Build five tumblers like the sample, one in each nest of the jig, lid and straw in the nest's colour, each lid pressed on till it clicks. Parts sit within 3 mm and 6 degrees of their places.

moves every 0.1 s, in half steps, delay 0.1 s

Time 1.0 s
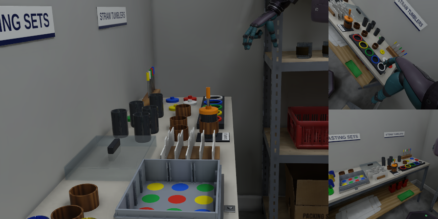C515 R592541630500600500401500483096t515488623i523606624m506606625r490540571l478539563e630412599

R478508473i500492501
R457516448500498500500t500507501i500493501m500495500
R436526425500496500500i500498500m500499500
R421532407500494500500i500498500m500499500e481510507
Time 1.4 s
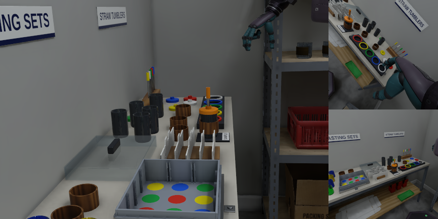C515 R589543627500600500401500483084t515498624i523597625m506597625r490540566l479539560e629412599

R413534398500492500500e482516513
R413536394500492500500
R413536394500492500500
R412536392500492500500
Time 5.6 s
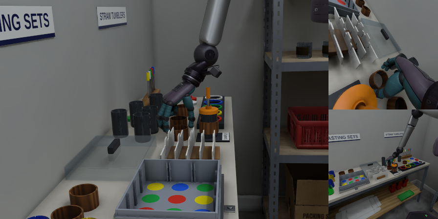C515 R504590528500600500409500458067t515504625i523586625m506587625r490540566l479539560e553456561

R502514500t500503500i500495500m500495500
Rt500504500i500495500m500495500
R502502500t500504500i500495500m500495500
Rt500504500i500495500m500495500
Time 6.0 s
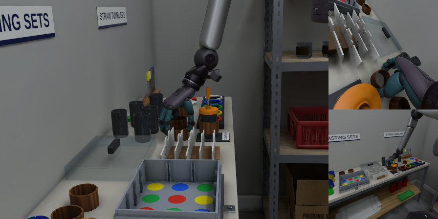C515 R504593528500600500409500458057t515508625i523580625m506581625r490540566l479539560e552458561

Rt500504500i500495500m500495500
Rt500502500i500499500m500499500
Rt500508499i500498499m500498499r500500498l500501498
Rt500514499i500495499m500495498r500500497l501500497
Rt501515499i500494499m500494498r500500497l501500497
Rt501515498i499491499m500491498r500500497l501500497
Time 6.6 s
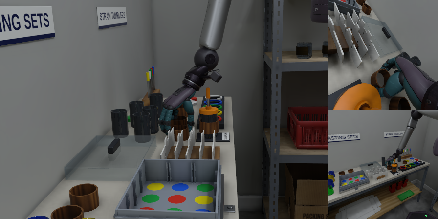C515 R504593528500600500409500458053t515510624i524578625m506579625r490540565l479539558e552459561

Rr500500497
Rr500500497l500500498
Rt501516499r500500497l500500498
R502488502
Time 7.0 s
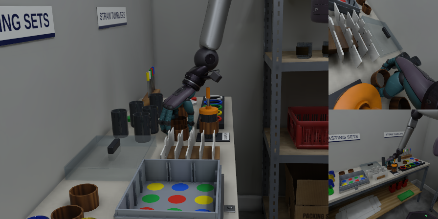C515 R504593528500600500409500458052t515510624i523577625m506578625r490540561l479539555e552459561

R505470503500504500500r500501497l500501498
R513448518502510500500
R527430540504518499500
R543430566506526499500r500501498l500501498
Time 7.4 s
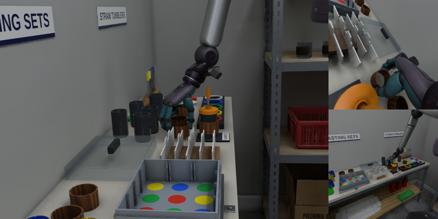C515 R504589529500600500408500460052t515510624i523577625m506578625r490541558l479540553e553455561

R556440588508532499500
R567456603508536499500
R570470613508540501500r499502499l500501500
R572482614510540500500
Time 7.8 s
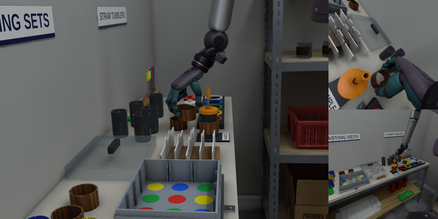C515 R512579541501600504403502475052t515510624i523577625m506578625r490542556l478541551e556442559

R573490616510540500500
R572498614510540500500
R572504614510538500500
R569512605509534503500e508514537
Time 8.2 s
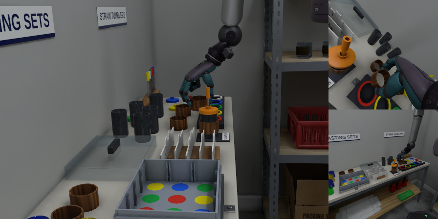C515 R523577560502600508400502498052t515510624i523577625m506578625r490543556l478542551e559438562

R559522592509528503500e504526540
R545530568506520501500
R529534542506514501500
R515528520
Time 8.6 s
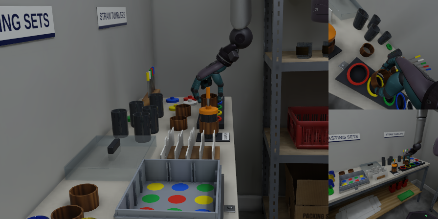C515 R533580576502599512401500515052t515510624i523577625m506578625r490543556l478542551e560441568

R507518507
hold
hold
hold
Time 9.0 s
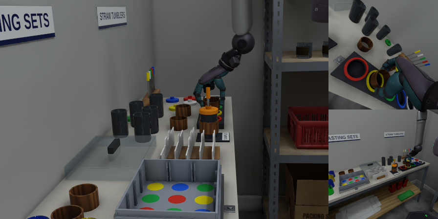C515 R534584578502599514402500518052t515510624i523577625m506578625r490543556l478542551e559445569

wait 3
R502504500500500498500
R500508500
R500510500
R500510498
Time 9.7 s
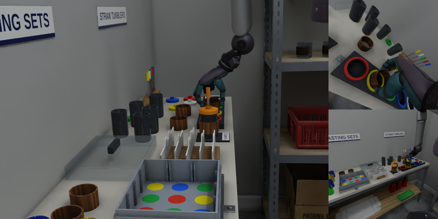C515 R534585578503599514402501518052t515510624i523577625m506578625r490543556l478542551e558445568

R501508496
R501506494
R501504496492500501500
R502504500484500502500
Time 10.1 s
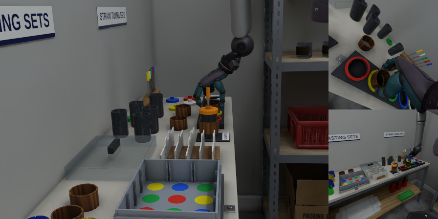C515 R534586578503599514402501518052t515510624i523577625m506578625r490543556l478542551e558447568

R503506506478500503500
R504506510477500506500
R503506508
R503502506
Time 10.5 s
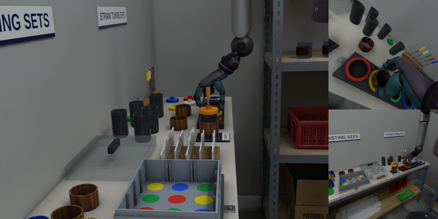C515 R534588578501600503402501518052t515510624i523577625m506577625r490543556l478542551e562448577

R502500502496500501500
hold
hold
hold
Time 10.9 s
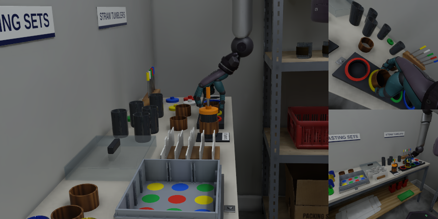C515 R534588579501600500402501518052t515510624i523577625m506577625r490543556l478542551e564448581

hold
R502498500t501508500i500496500m500496500
R502496500t501500500i500499500m500499500
R502494500t500498500i500502500m500502500
R502490500t500496500i500504500m500504500
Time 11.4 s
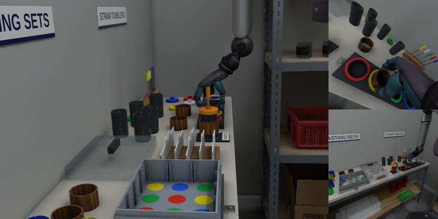C515 R534588579501600500402501518053t516509624i524577625m506578625r490543556l478542551e564448581

R502476500t499495500i500510500m500509500r500499502l500499501
R502456498t499496500r501497503l501498505
R498424490500496500500t500501500i500505500r500499505l500499503
R496396476500494500500r500499503l501499505
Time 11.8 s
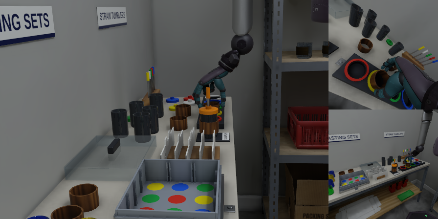C515 R534585579501600500402501518066t515504624i524586625m506586625r490542558l478541553e565445581

R489382453500490500500r500501504l501499504
R483384430500488500500t500501500r500501504
R475400407500488500500l500499502
R471414389500486500500r500500502
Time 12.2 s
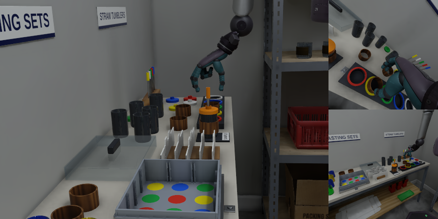C515 R533568573501600500401501513065t515506624i524587625m506587625r490542563l479539558e570429575

R467432378500486500500l500500501
R466444372500486500500r500499501
R465454368500486500500
R463462366498484500500r500499501
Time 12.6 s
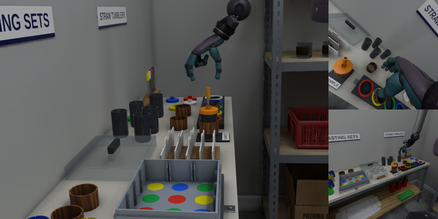C515 R527556555501600501400501506065t515506624i524587625m506587625r490541565l478539559e570417559

R463470364498484500500
R462476362498484500500
R462482362500484502500
R462486362500484502500
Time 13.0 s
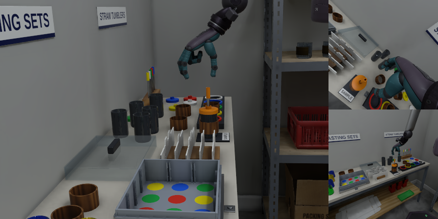C515 R521550533501600500400501497065t515506624i524587625m506587625r490540566l478539559e570413542

R462490360500484500500
R462496362500484500500
R462504362500484500500
R463516364500486502500
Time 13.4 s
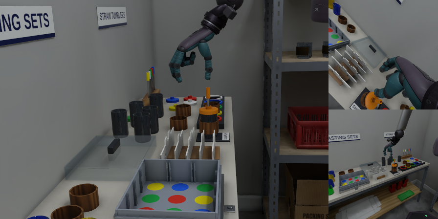C515 R514549510501600500401501488065t515506624i524587625m506587625r490540566l478539559e570414524

R463532368498486502500
R467548378498488502500
R475566403498490500500
R481576430500492500500
